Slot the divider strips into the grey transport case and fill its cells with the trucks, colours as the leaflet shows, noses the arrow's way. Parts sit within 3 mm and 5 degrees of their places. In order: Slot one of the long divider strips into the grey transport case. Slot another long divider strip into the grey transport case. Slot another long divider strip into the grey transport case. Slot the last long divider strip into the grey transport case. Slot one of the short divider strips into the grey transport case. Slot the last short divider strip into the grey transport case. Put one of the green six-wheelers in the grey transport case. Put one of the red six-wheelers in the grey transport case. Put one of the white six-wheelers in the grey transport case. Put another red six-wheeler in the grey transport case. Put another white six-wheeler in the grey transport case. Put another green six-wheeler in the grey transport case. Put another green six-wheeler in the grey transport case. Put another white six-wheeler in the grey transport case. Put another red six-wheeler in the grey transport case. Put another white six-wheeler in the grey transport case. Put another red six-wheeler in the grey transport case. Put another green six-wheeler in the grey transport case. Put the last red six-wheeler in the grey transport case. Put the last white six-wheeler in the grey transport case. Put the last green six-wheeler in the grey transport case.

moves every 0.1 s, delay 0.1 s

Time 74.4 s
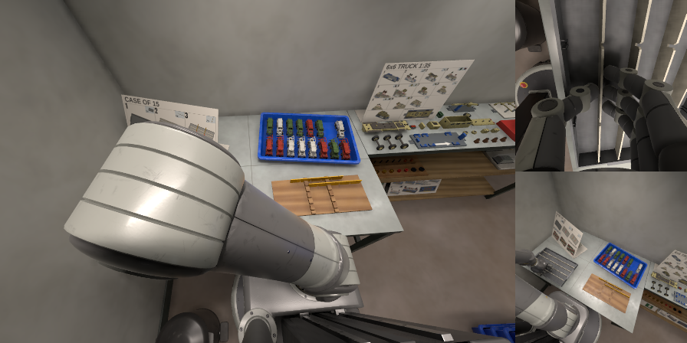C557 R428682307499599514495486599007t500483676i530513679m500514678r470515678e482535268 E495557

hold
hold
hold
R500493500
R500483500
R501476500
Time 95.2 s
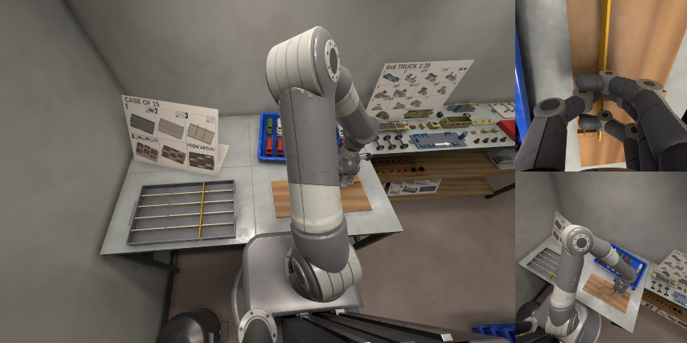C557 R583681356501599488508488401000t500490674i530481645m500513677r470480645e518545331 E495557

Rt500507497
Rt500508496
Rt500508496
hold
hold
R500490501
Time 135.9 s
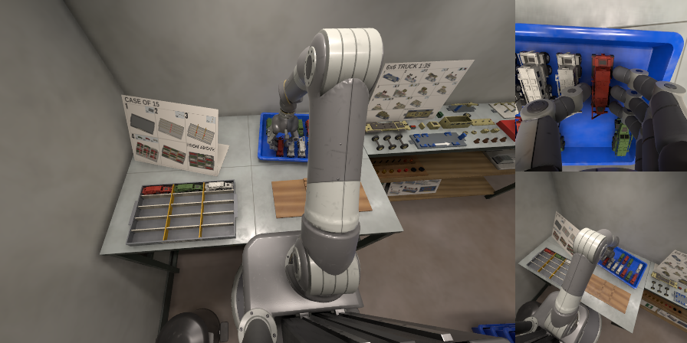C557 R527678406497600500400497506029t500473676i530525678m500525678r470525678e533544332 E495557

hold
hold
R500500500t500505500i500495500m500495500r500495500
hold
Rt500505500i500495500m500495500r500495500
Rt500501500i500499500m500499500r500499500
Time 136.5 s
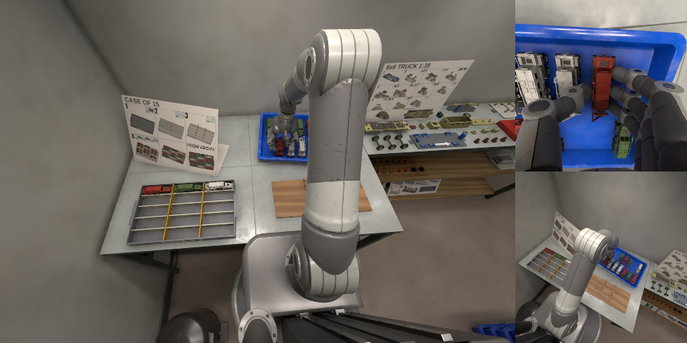C557 R527678406497600500400497506024t500475676i530522678m500522678r470522679e533544332 E495557

Rt500508497i500497499m500497499r500496499
Rt500515494i500493497m500493497r500493497
Rt500520492i500490496m500490496r500490496
hold
R500495500i500490497m500490497r500490497
R500486500
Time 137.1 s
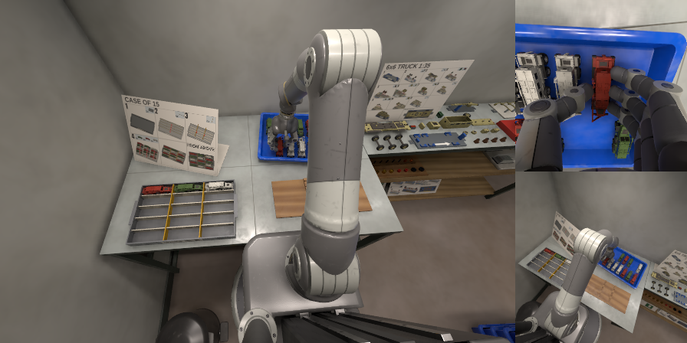C557 R527678406497600500400497506021t500477675i530521678m500521678r470521678e533543332 E495557

R500477500
R500473500
R496472496
R488475488
R477481478500505501500
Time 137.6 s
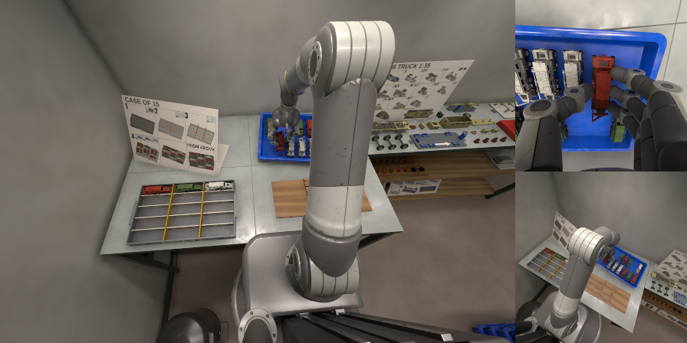C557 R526665405497600501400497506021t500477675i530521678m500521678r470521678e533537323 E495557

R466490468500514501500
R460496462500522501500
R458499460500526502500
R459500459500528502500
R459500459500528502500
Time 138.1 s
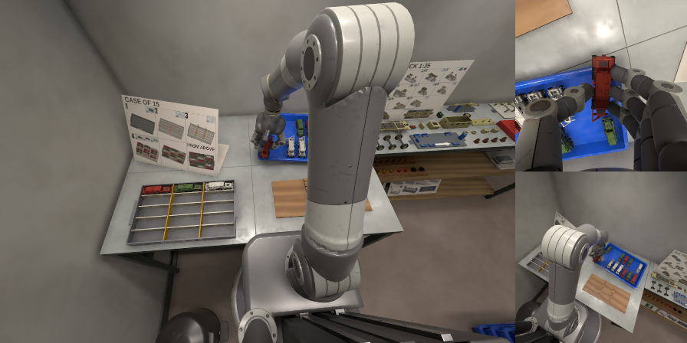C557 R506661386495600503409494541021t500477675i530521678m500521678r470521678e525528308 E495557

R458501460501528502500
R460502461501528502500
R461502462501527502500
R462502463501525501500
R463503464501525501500
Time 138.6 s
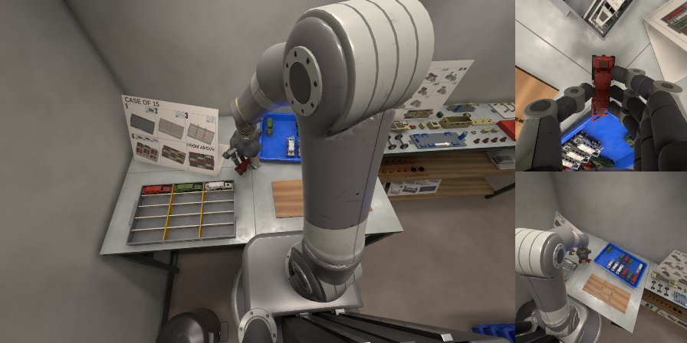C557 R483662364495599509442490581021t500477675i530521678m500521678r470521678e519524294 E495557

R465504466501524502500
R465504467501524502500
R465504467501523501500
R466504467501520500500
R473504473500514500500
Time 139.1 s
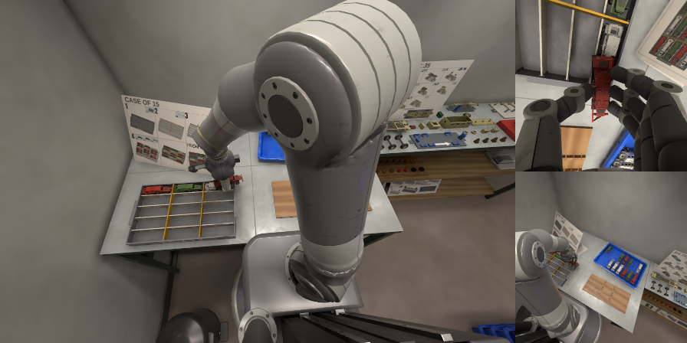C557 R463664345498599513482487598021t500477675i530521678m500521678r470521678e511524287 E495557

R481504482500507501500
R490503491
hold
R500500499
hold
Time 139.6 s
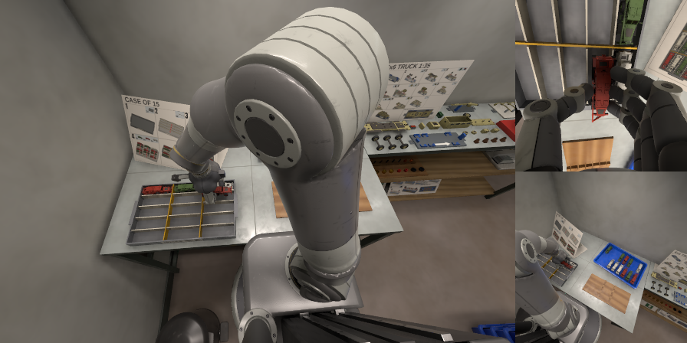C557 R456666338499599513492486599021t500477675i530521678m500521678r470521678e509525286 E495557

hold
R500504500500501500500
R500511500499501499500
R500518500
R500523500
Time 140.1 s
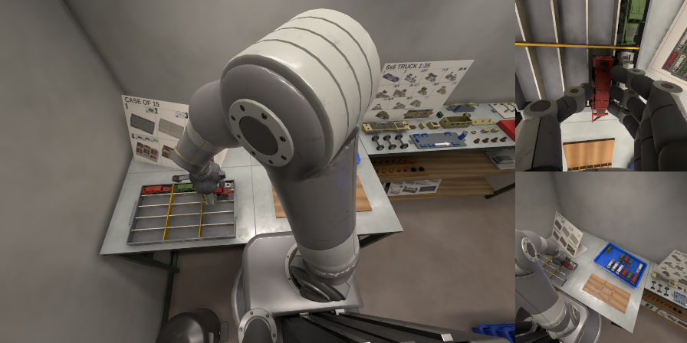C557 R456669338500599513493487599021t500477675i530521678m500521678r470521678e505526288 E495557

R500521499
R500516500
R501509500
hold
hold
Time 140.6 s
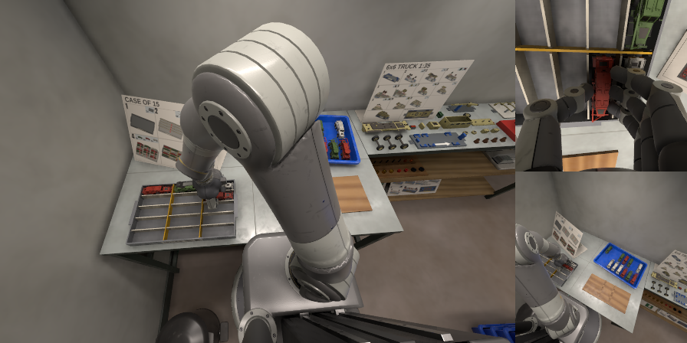C557 R456678338500599512493488599021t500477675i530521678m500521678r470521678e500529291 E495557

hold
Rt500512496i500493498m500493498r500493498
Rt500503499i500498499m500498499r500498499
Rt500499500i500501500m500501500r500501500
Rt500498500i500502500m500502500r500502500
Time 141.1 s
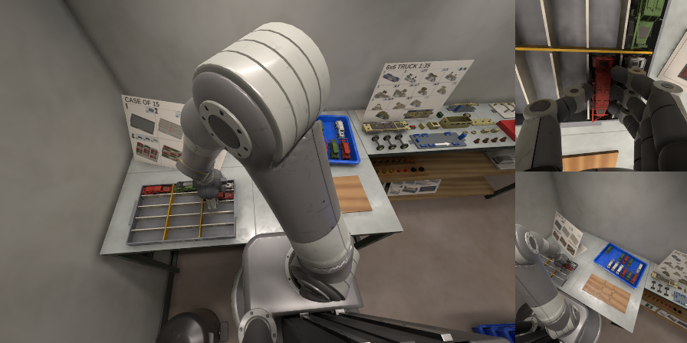C557 R456678338500599512493488599023t500476675i530522678m500522678r470522678e500529291 E495557

Rt500498500i500502500m500502500r500502500
hold
R500498500t500498500
R500489500
R502481502t500499500i500501500m500501500r500501500
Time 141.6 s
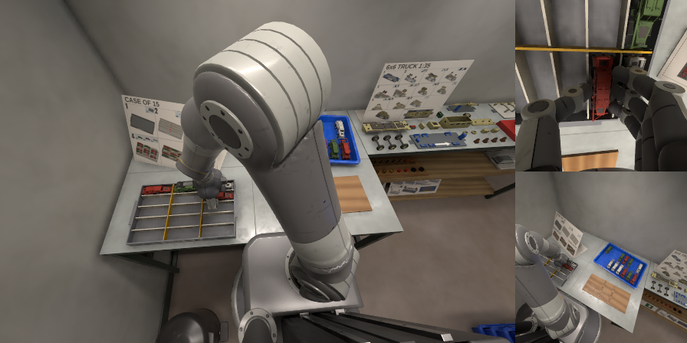C557 R457676338500599512493488599027t500474675i530524678m500524678r470524678e502528290 E495557

R509477507
R519479515500498500500
R531485525499491500500t500499501
R540492533499484500500
R543496535499480499500
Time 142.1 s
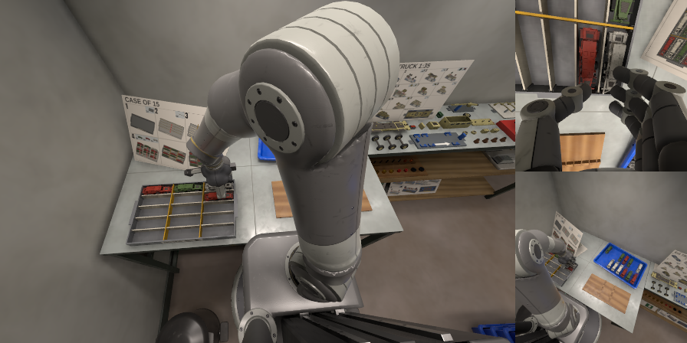C557 R469666349497599512480488597029t500473676i530525678m500525678r470525679e513524290 E495557

R542498534498477499500
R541498533498476499500
R542499533499477499500
R542499534499476499500
R544499536499475499500e511506520
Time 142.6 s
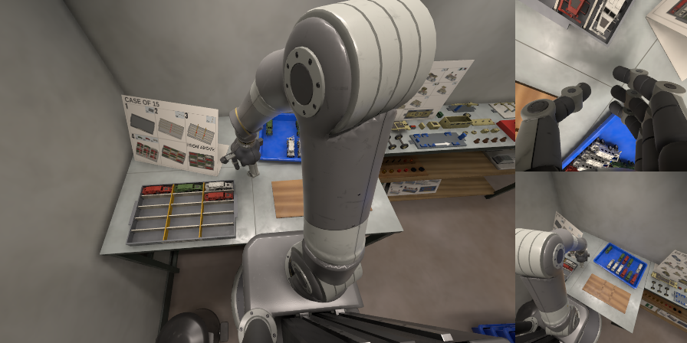C557 R493665367495600507440491579029t500473676i530525678m500525678r470525679e522525299 E495557

R545500537499474499500
R546500536499474498500
R546501537500474498500
R545501537500474498500
R544502536500474498500
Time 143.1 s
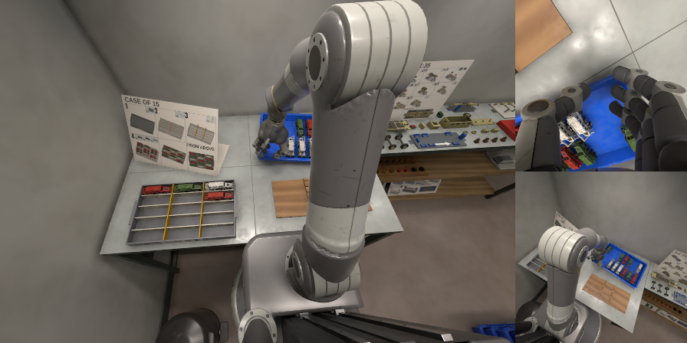C557 R518665388495600502409494541029t500473676i530525678m500525678r470525679e530531313 E495557

R545503536500474498500
R542504534500478499500
R537506530500484499500
R526508521501491499500
R515510512
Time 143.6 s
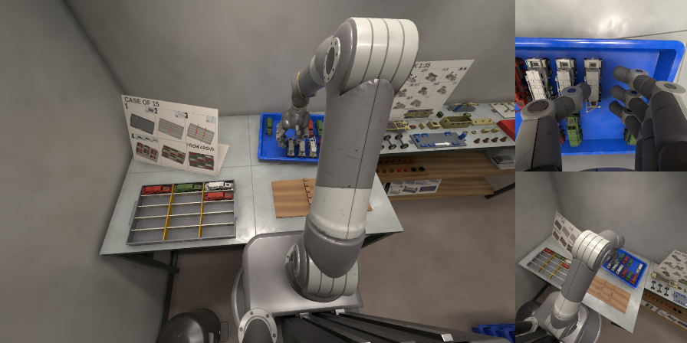C557 R539668404496600500400496506029t500473676i530525678m500525678r470525679e540539326 E495557

R507507505
R502502502
R500500500500500500500
hold
hold
R500503500
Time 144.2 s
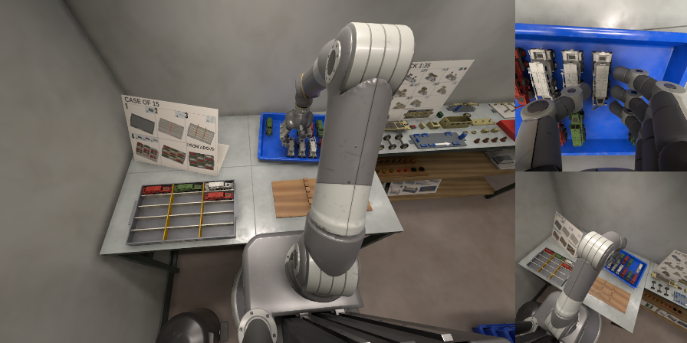C557 R541670406496600500400496506029t500473676i530525678m500525678r470525679e541540328 E495557

R499508499500499499500
R499512499
R500514499
R500513500
R500510500
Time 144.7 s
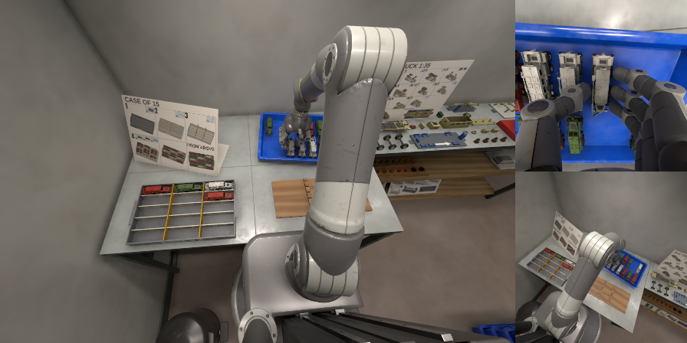C557 R540677406497600500400497505029t500473676i530525678m500525678r470525679e541543331 E495557

R500505500
hold
R500500500
hold
Rt500503500i500497500m500497500r500496500
Rt500506500i500494500m500494500r500494500
hold
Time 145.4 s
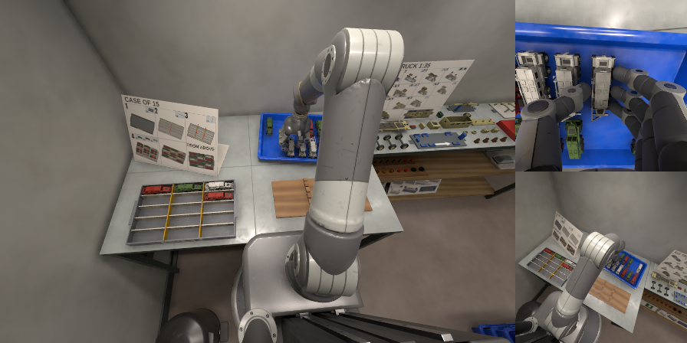C557 R540678406497600500400497505027t500474676i530524678m500524678r470524679e541544332 E495557

Rt500501500i500494500m500494500r500498500
Rt500507498i500497499m500497499r500496499
Rt500514494i500494497m500494497r500493497
Rt500522491i500492496m500491496r500489496
R500492500i500491496
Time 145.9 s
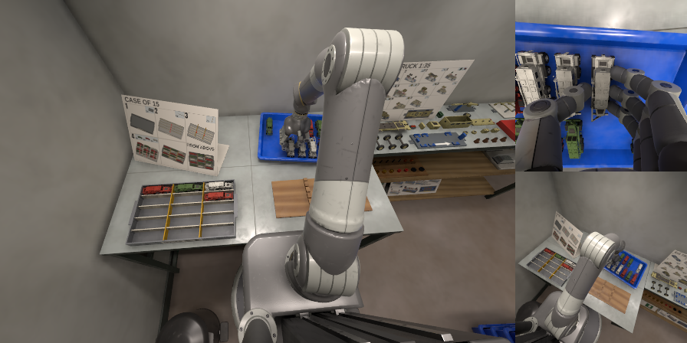C557 R540678406497600500400497505022t500476676i530521678m500521678r470521679e541544332 E495557

R500481500i500489496m500490496r500489496
R500473500m500489496
R499470499
R490473492500501500500
R477478481500502500500
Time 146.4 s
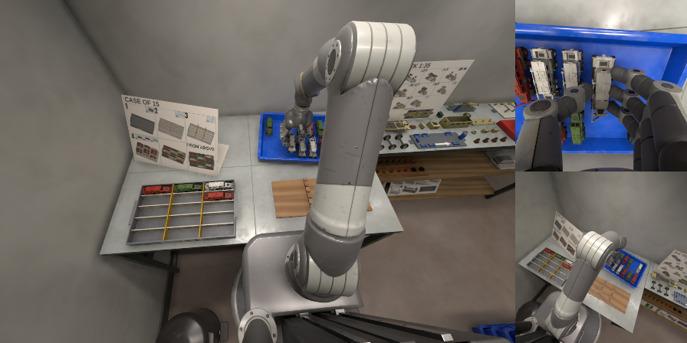C557 R540666405497600501400497506021t500477676i530521678m500521678r470521678e540537324 E495557

R463487471500507501500
R455495465500514501500
R452499462500518501500
R451500461500520502500
R450501462500521502500
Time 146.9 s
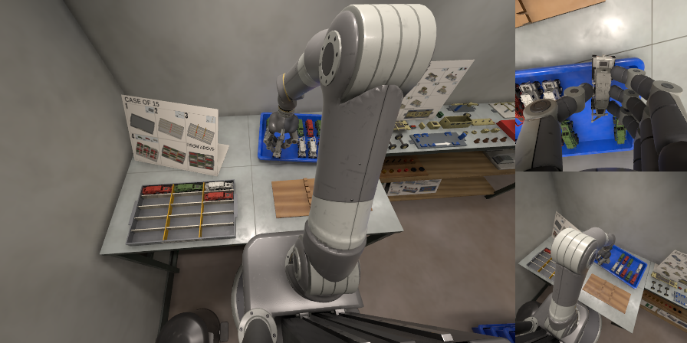C557 R517661387496600502404495528021t500477676i530521678m500521678r470521678e531529309 E495557

R450501463500522502500
R449501463500522502500
R449501464500521502500
R448501466500521502500
R447501467501522501500
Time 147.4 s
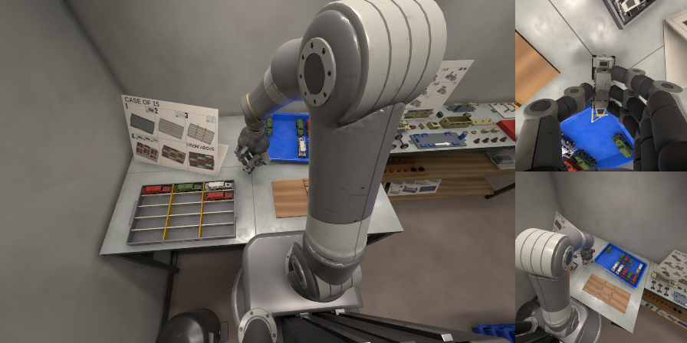C557 R489662367494600505424492564021t500477676i530521678m500521678r470521678e522525298 E495557

R446501468501522501500
R446502469501522502500
R445503471501522502500
R443502473501522501500
R443502475501522501500e467507493
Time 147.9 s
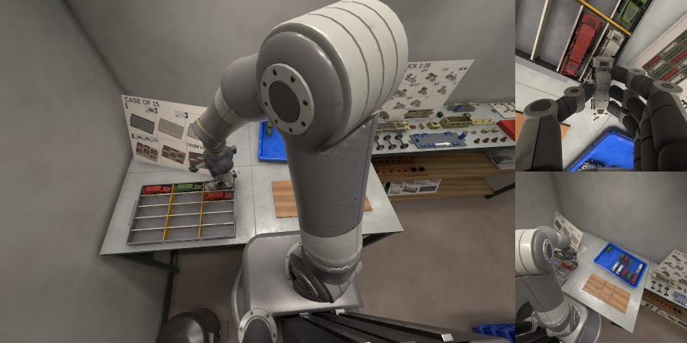C557 R459663350496599510457489590021t500477676i530521678m500521678r470521678e510526293 E495557

R442503477501521501500
R445503478502519501500
R450503480502516501500
R461502484501510501500
R474503490
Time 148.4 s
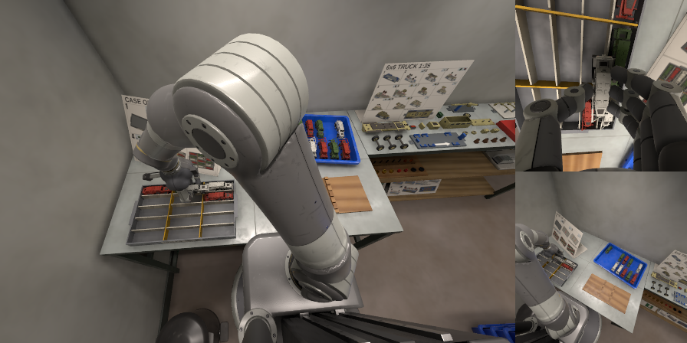C557 R429665338500599513491487599021t500477676i530521678m500521678r470521678e492532289 E495557

R487503495
R496500498500500501500
hold
hold
hold
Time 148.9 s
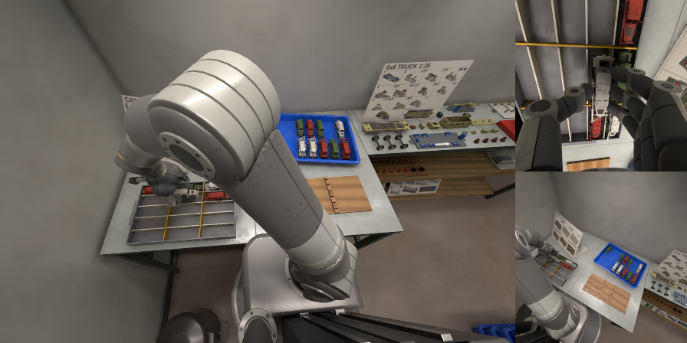C557 R424666336499599514492486599021t500477676i530521678m500521678r470521678e490533289 E495557

hold
R501507500
R501515499
R500521499499499500500
R500522500
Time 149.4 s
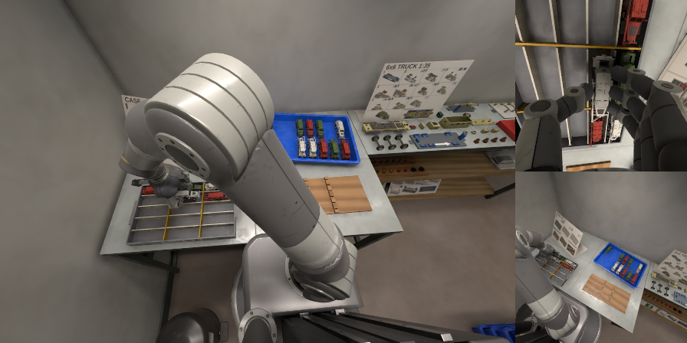C557 R424672335499599513492487599021t500477676i530521678m500521678r470521678e487536291 E495557

R500519501
R500514500
hold
R501501500
hold
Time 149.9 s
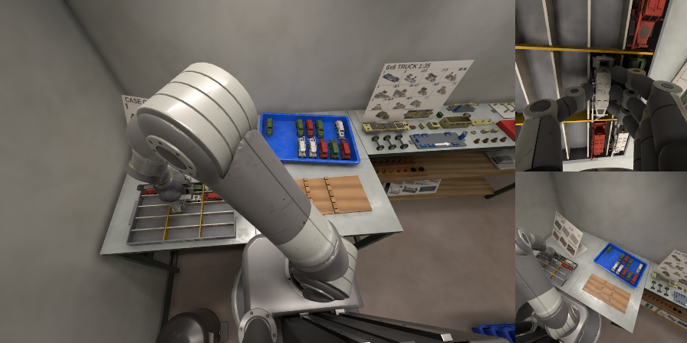C557 R424678336499599513491487599021t500477675i530521678m500521678r470521678e484538292 E495557

hold
R500501500t500514495i500492497m500492497r500491497
Rt500505498i500497499m500497499r500497499
Rt500499500i500501500m500501500r500501500
Rt500498500i500502500m500502500r500502500
Rt500497500i500502500m500502500r500502500
hold
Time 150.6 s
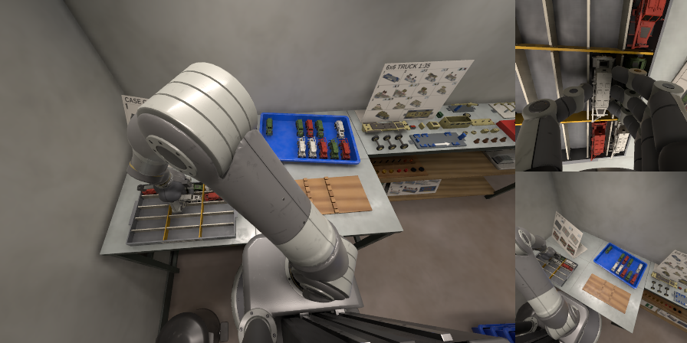C557 R424678335499599512491487599025t500476675i530524678m500523678r470523679e484538292 E495557

R500499501i500501500m500501500r500501500
R500491500
R502481500t500498501
R513476502t500499501r500502500
R527478505500502500500
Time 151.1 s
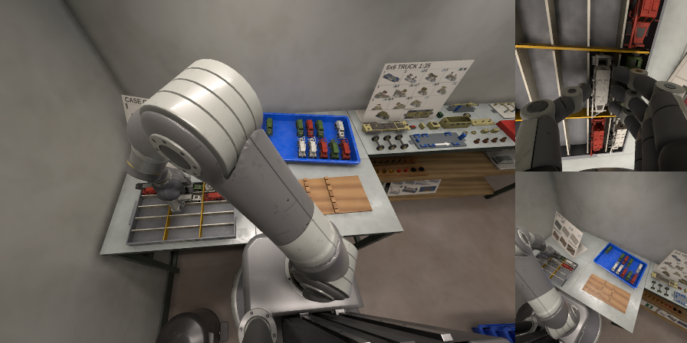C557 R425672336499599513491487599028t500473675i530525678m500524678r470524679e489534291 E495557

R543486509500507500500r500501499
R555493511499512500500
R560497512499517500500
R560499515499520499500
R558499519498521499500
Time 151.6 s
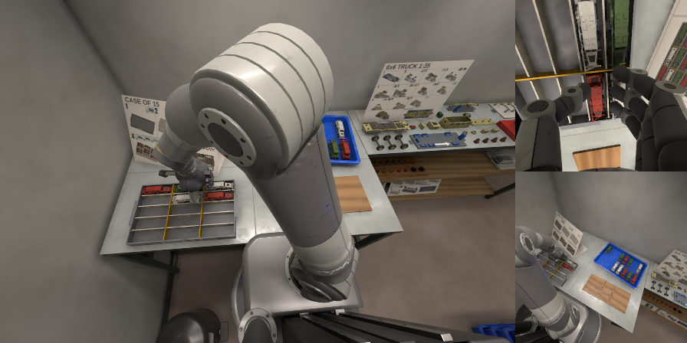C557 R452667341501599512513488598028t500473676i530525678m500525678r470525678e504527288 E495557

R557499523498522500500
R555499528499522500500
R553499532499522499500
R548499538499522500500
R545499543499521500500
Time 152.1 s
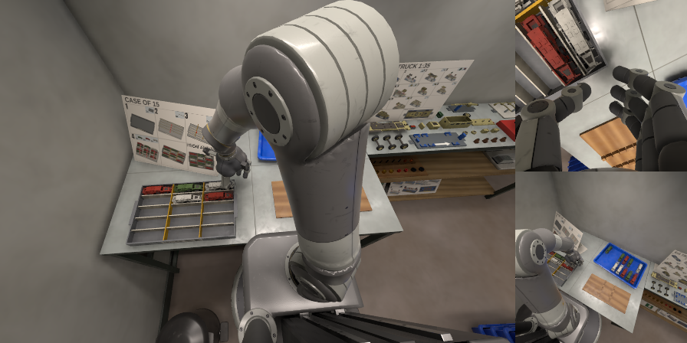C557 R482666356504600508552491585028t500473676i530525678m500525678r470525678e512525293 E495557

R540500547499521500500
R534500551500521500500
R528500555500521500500
R523500557500522500500
R518501559500522501500
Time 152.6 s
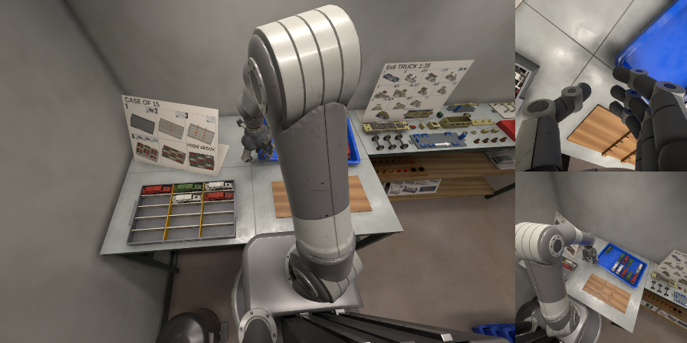C557 R502666384506600504582493557028t500473676i530525678m500525678r470525678e509533311 E495557

R514501561500521501500
R513500561500521501500
R512500561501521501500
R512501560501521501500
R511501560501521501500
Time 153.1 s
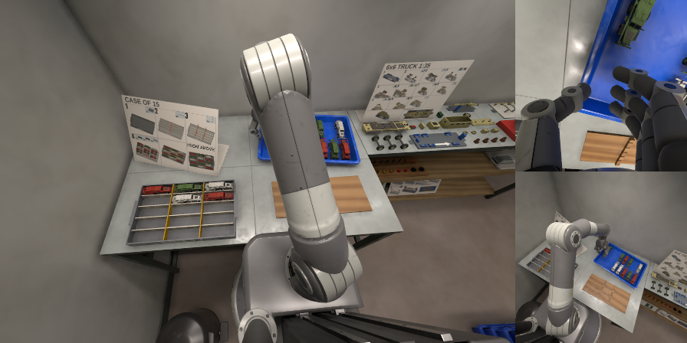C557 R510666418505600500598495518028t500473676i530525678m500525678r470525678e506552334 E495557

R510502557501516501500
R509504550501511501500
R507508535
R504510521
R501505509502500500500
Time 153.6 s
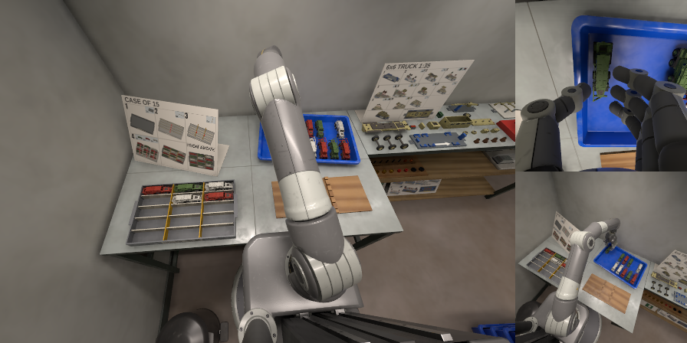C557 R515669443504600498600496496028t500473676i530525678m500525678r470525678e510573350 E495557

R499501503
hold
R500500500
hold
R501504499
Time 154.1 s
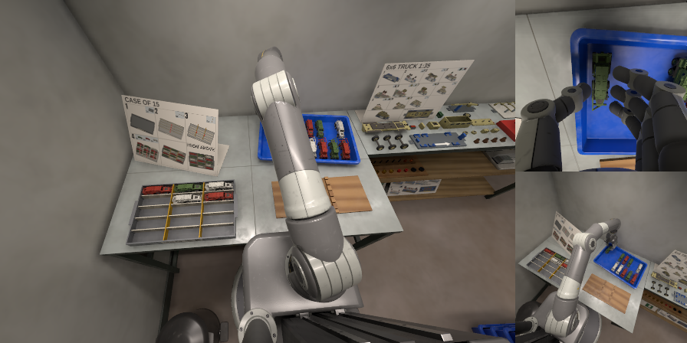C557 R515670445504600500600496496028t500473676i530525678m500525678r470525678e510573350 E495557

R501509499500500501500
R501514500
R501515500
R500513500
R500508500
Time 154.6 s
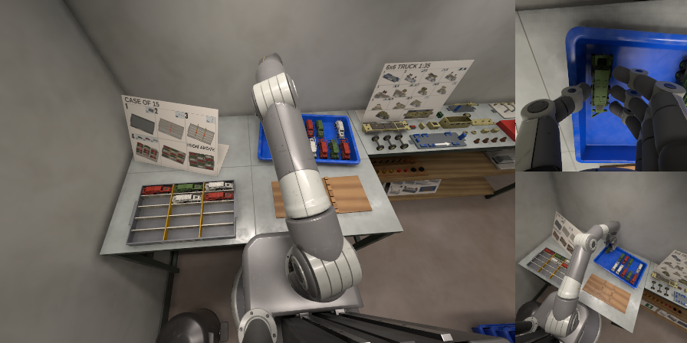C557 R515677445503600500600497496028t500473676i530525678m500525678r470525678e510576352 E495557

R500504500
hold
Rt500499500
Rt500498500
R500501500t500504500i500495500m500495500r500497500
Rm500494500r500496501
Ri500494500
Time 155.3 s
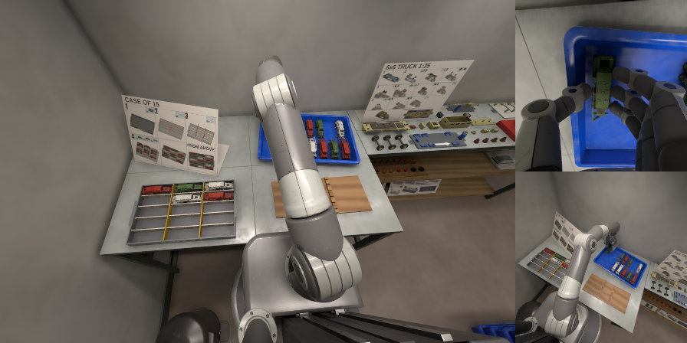C557 R515678445503600500600497496025t500475676i530523678m500523678r470524678e510576352 E495557

Rt500499500i500500499m500500499r500495500
Rt500504499i500497499m500497499r500498499
Rt500512496i500494498m500493498r500495498
Rt500519493i500490497m500489497r500493497
Rt500520492i500489497m500489496r500491497
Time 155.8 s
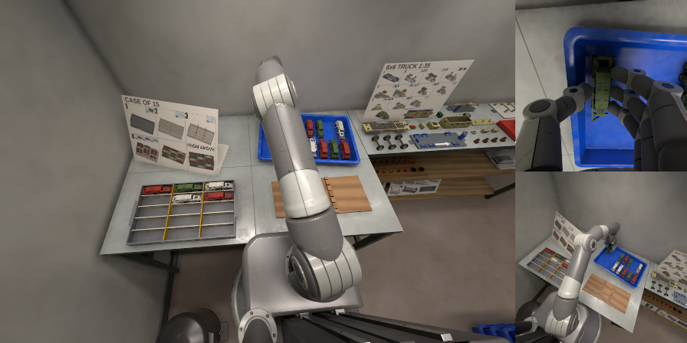C557 R515678445503600500600497496022t500476676i530521678m500521678r470522678e510576352 E495557

R500498500m500488496
R500490500r500491497
R500481500i500489496
R500473500
R500470498
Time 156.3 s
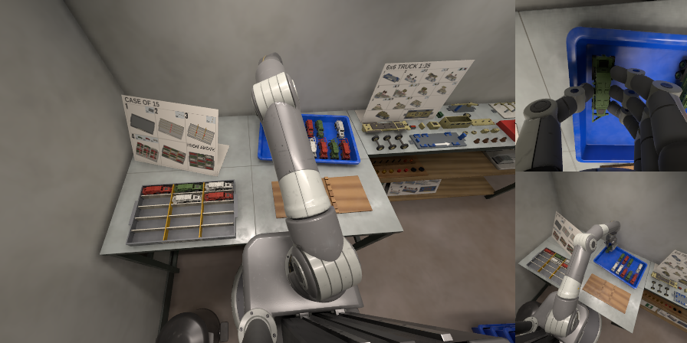C557 R515673445503600500600497496021t500477675i530521678m500521678r470521678e510573350 E495557

R500473486
R498478472500499500500
R496486459500496500500
R496494450499493499500
R497499444499489499500
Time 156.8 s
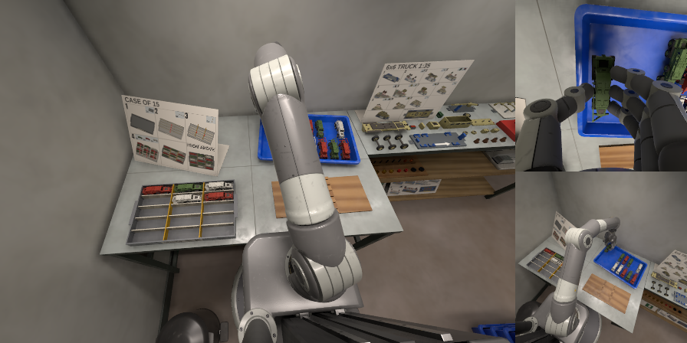C557 R514661431503600501600497500021t500477675i530521678m500521678r470521678e508554336 E495557

R496500441499486499500
R495500439499484499500
R494500440499483499500
R491500440499483499500
R488500441499483498500
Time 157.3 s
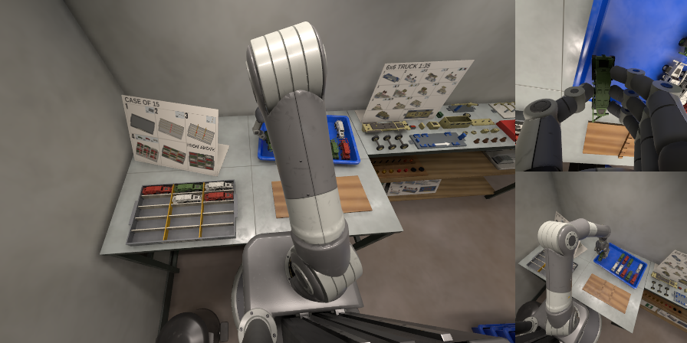C557 R511661398504600502596496528021t500477675i530521678m500521678r470522678e511534313 E495557

R483500443500483498500
R477501445500483499500
R471501448499483499500
R466501451499483499500
R460501456499483499500
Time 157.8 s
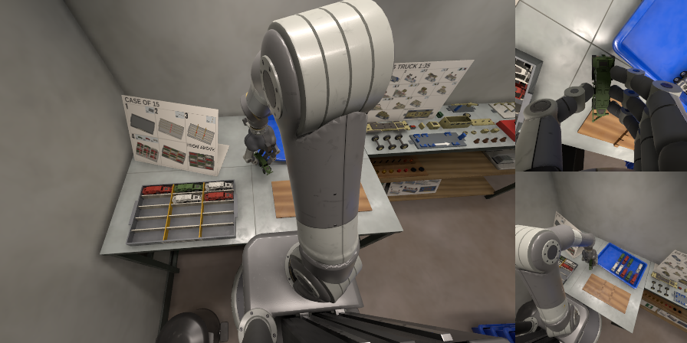C557 R499662367505600505582493558021t500477675i530521678m500521678r470522678e515525293 E495557

R455501461499483499500
R451501467500484499500
R448501472500484500500
R445501477500483500500
R443502482500483500500
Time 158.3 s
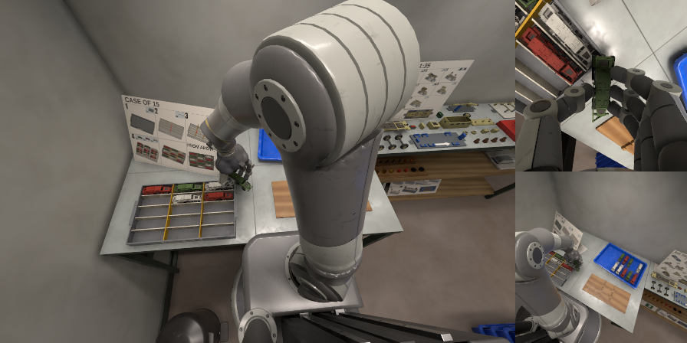C557 R472662348505600507559491581021t500477675i530521678m500521678r470521678e510525288 E495557

R441502486500483500500
R442502489500483500500
R442501490500484501500
R441501491500484501500e471514502
R441502491501483500500
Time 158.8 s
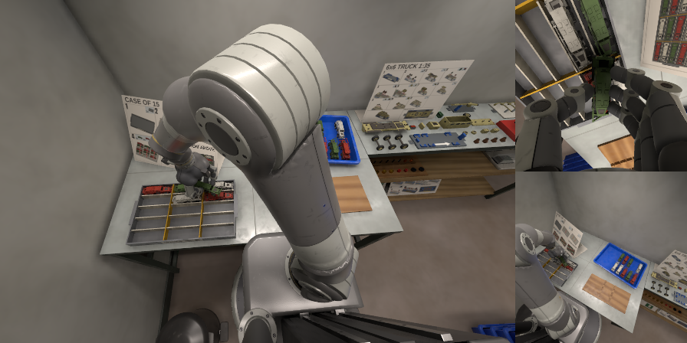C557 R439663341504600509530491595021t500477675i530521678m500521678r470521678e495531289 E495557

R441502491501483501500
R441501491501483501500
R442501491501484501500
R445502491501487501500
R450502492500491501500
